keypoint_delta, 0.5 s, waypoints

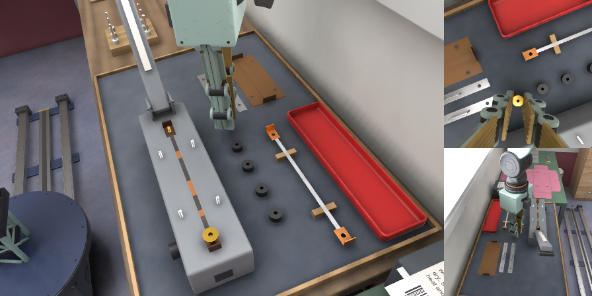R -39 408 473, -1 100 0, -17 0 -99, 17. Camera 1245, -8 72 69, 99 11 0

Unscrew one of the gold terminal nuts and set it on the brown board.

R500515499500499484502499520
